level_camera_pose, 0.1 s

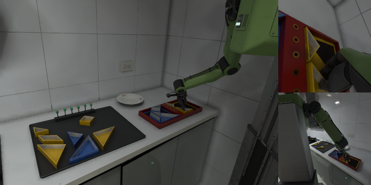R 335 515 1062, 39 91 -9, 11 6 99, 0, tips 15 41 124, 24 54 125, 6 54 125, -10 43 56. Base. Camera 550, 2 36 93, 100 -6 0
R584629515539591491511506599000t500500500i500500500m500500500r500500500 B500500500

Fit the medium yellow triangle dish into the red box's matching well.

R583629514540591490511507599000t501515495i498493497m499493497
